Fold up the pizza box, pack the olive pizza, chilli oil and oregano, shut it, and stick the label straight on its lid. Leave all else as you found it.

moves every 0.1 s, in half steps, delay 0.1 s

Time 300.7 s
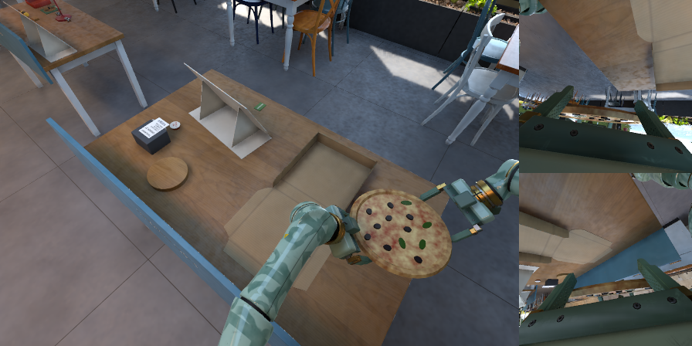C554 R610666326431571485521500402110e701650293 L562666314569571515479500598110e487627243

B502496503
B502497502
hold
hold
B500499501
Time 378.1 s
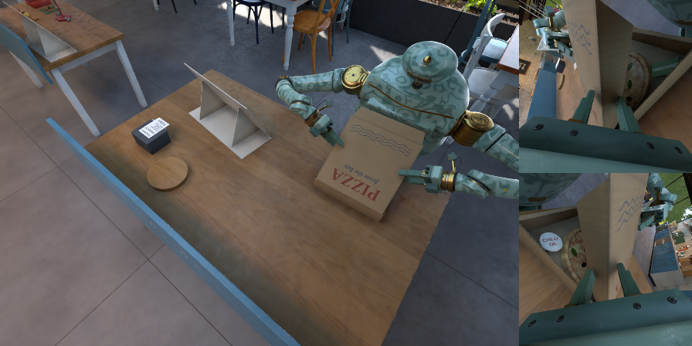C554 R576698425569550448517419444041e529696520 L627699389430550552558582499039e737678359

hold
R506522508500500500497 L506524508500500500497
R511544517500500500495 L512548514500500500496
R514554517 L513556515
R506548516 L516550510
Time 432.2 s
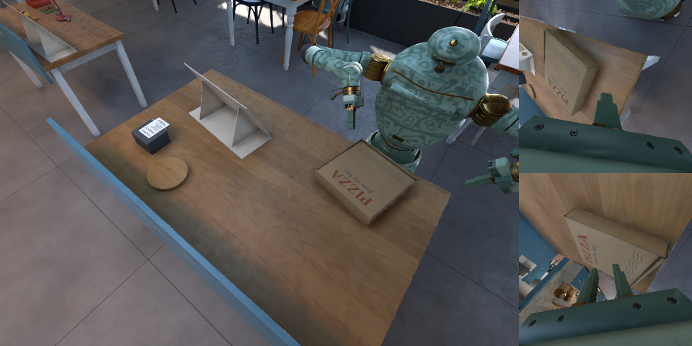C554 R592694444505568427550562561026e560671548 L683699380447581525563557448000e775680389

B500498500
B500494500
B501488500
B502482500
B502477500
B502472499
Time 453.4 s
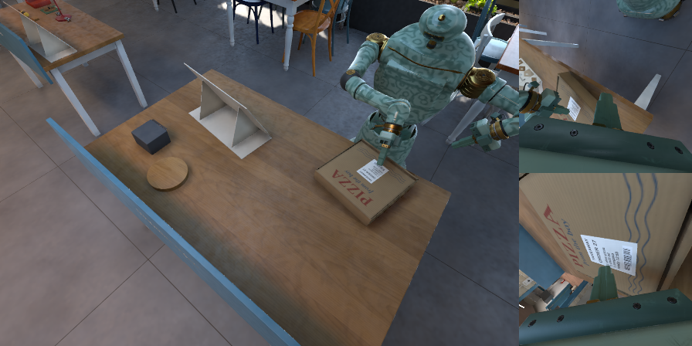C554 R616714410476575439565559548000e605683509 L691699425448581526562557447000e783680434

R495532497502500499500
R498520501
R500502500
R488476492
R473458481
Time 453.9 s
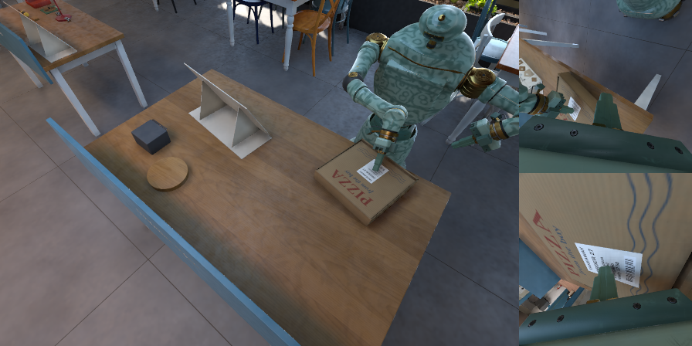C554 R615718408477577440566558549000e606684509 L691699426448581526562557447000e783680434

R466474476
R468500475
R479522484
R493530495
R498522501
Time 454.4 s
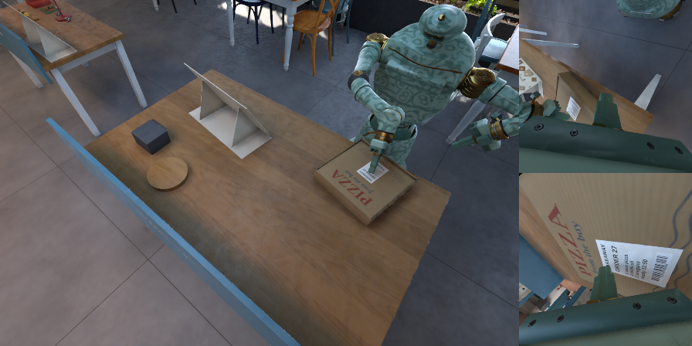C554 R607717403477577441566557549000e610683507 L691699425448581526562557447000e783680434

R503502503
R513478512
R530462522e481480508
R548470538
R562488547
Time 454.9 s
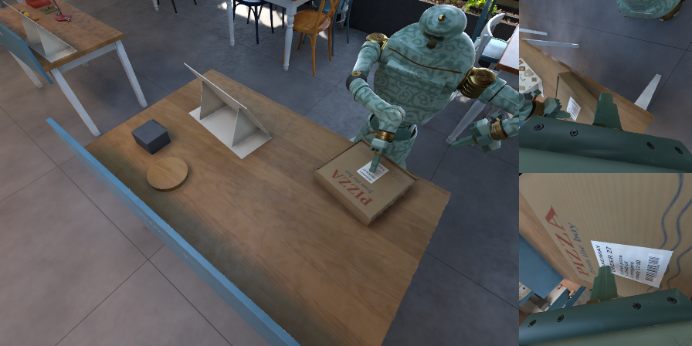C554 R612713406477577440565558549000e606682509 L691699425448581526562557447000e783680434

R556504544
R543514532
R523528517
R509534508
R503520503
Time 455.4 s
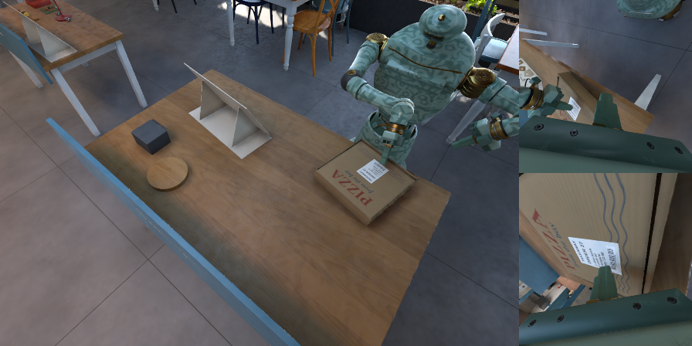C554 R623717414477577440566558548000e603685511 L691699425448581526562557447000e783680434

hold
R500500500
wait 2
R500502500
R500504500
R500508500
R500512500
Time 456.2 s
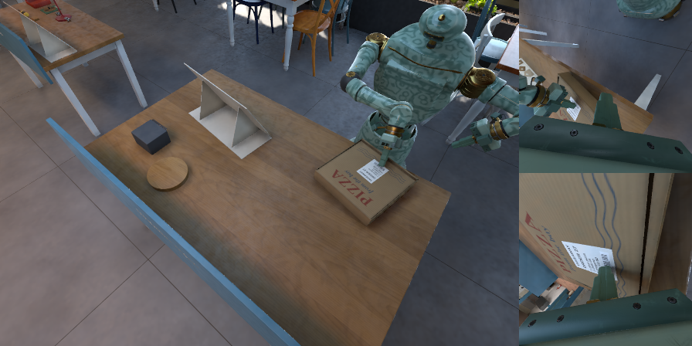C554 R623719414477577440566558549000e603686511 L691699426448581526562557447000e783680434

R500500500
hold
hold
hold
hold
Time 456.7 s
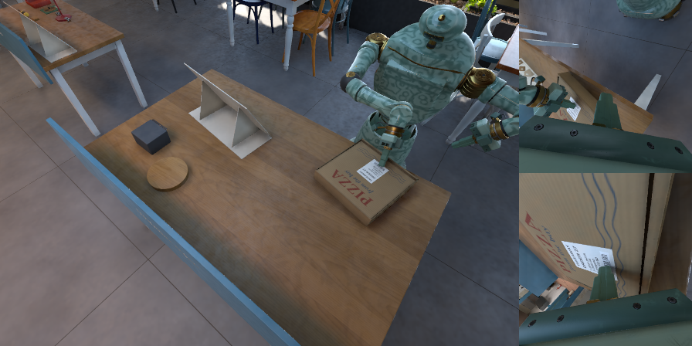C554 R623719414477577440566558549000e603686511 L691699426448581526562557447000e783680434

hold
R477486483
R457476468502502499500
R461494473
R479518484
R489516493
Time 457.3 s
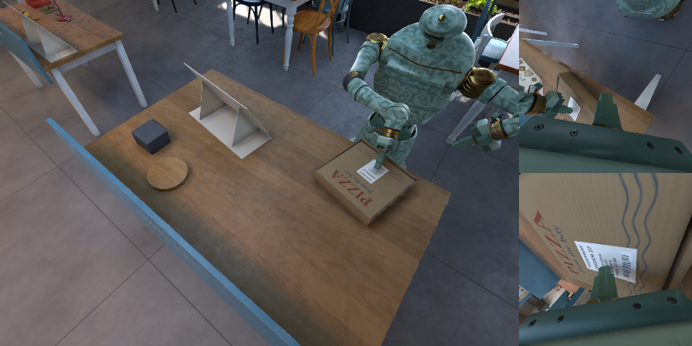C554 R616718409477578441566557549000e606685509 L691699426448581526562557447000e783680434

R492502497
R474486482
R457476468
R464492473
R477514485
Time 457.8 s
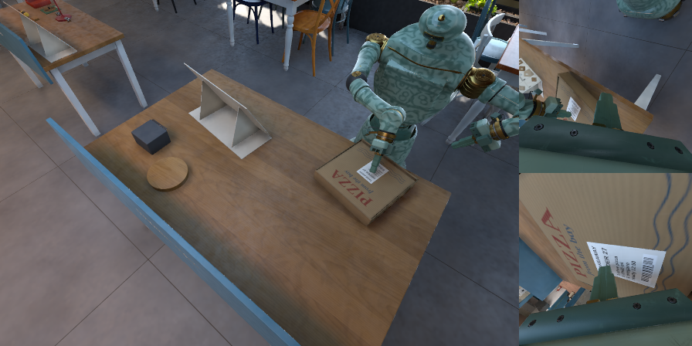C554 R609717404477578442566557549000e610683507 L691699425448581526562557447000e783680434

R489516493
R497504500497500500500
R500502500
hold
hold
R500466513500500500540 L500500500500500500540
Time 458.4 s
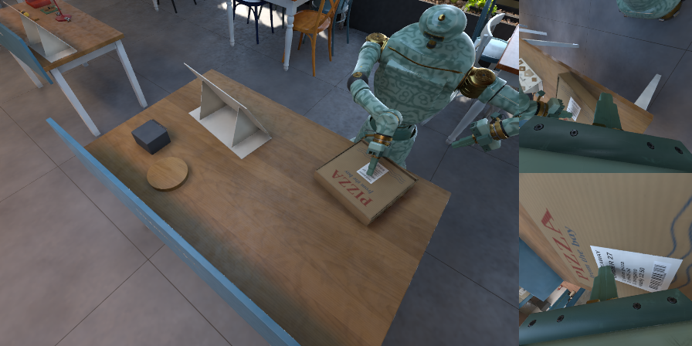C554 R607719403477577441566557548000e610684507 L691699426448581526562557447000e783680434

R500434531500500500540 L500500500500500500540
R500434561500500500540e439474536 L500498503500500500540
R496452585501500502520 L500498503500500500520
R492462599
R492466602502500499500 L501498502
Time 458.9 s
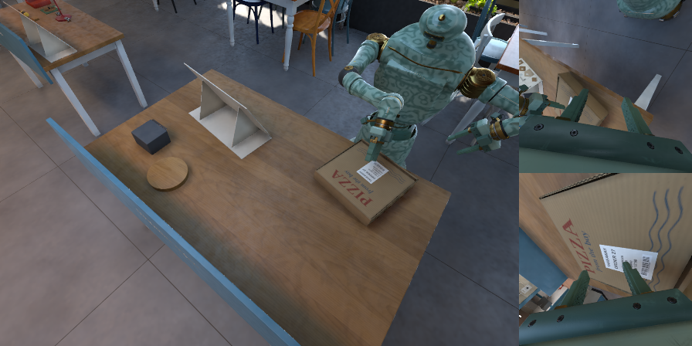C554 R607705417476576440566558548060e593679518 L690699426448581526562557447060e783680434

R494466600
R494466600
R491464600
R491464600
R494464600
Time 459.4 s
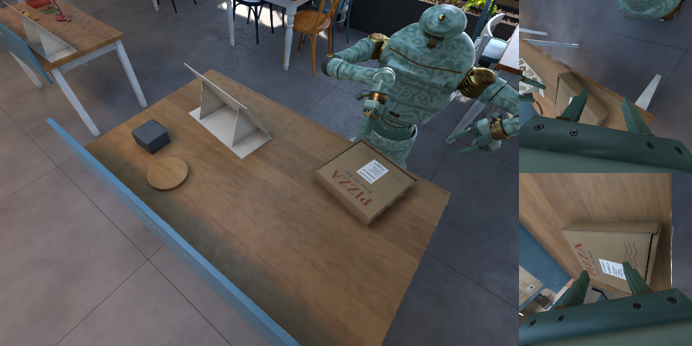C554 R605696442477576440566558548060e581676533 L691699426448581526562557447060e783680434

R494466600
R492464602
R493468593
R497480558
hold
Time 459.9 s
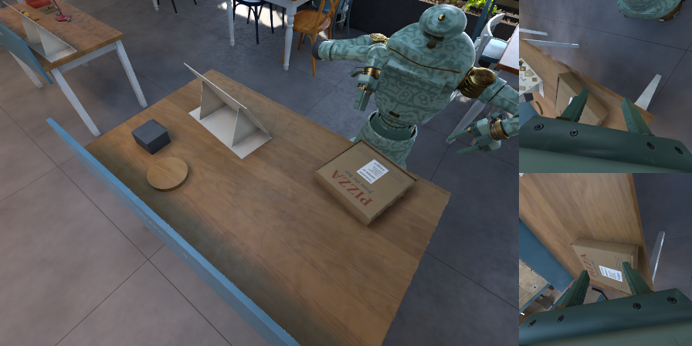C554 R603686470477576439566558548060e571667555 L691699426448581526562557447060e783680434

R500500503
R501498502503500500500
hold
hold
hold
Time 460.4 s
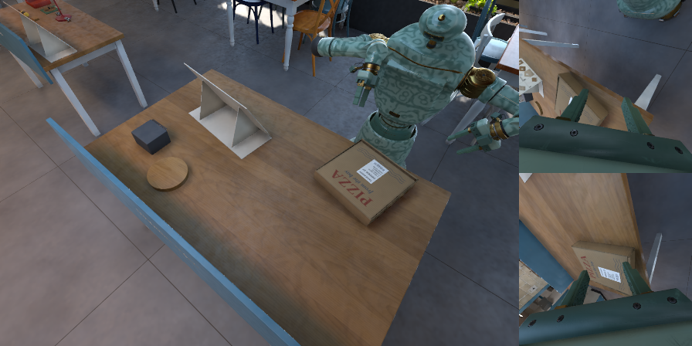C554 R603686471477577441566557549060e571667555 L691699426448581526562557447060e783680434

hold
hold
hold
hold
hold
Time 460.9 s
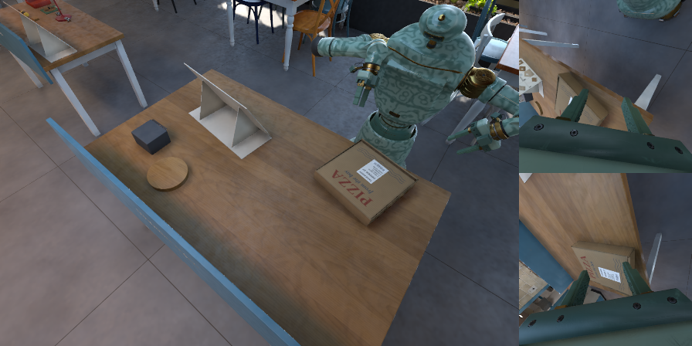C554 R603686471477577441566557549060e571667555 L691699426448581526562557447060e783680434

hold
hold
hold
hold
hold
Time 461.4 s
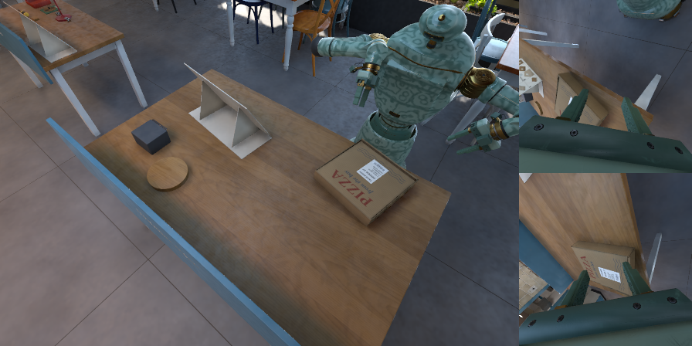C554 R603686471477577441566557549060e571667555 L691699426448581526562557447060e783680434

done
